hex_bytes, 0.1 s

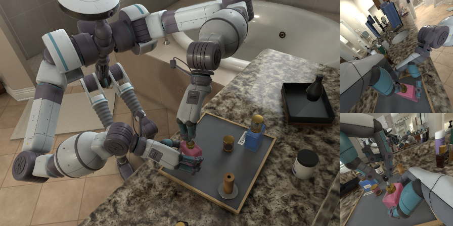R -8 749 569, 65 60 46, 58 0 -82, 67, tips 21 13 153, 30 100 154, 5 100 154. L -4 653 570, -2 100 -3, 30 3 95, 0, tips 21 -43 154, 24 -71 155, 9 -55 79. Camera 809, -7 69 72, 99 10 0

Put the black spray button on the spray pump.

80080080080080080090C8008008008008008008008008007FD80A815800800800FFF800800800800800800800800800
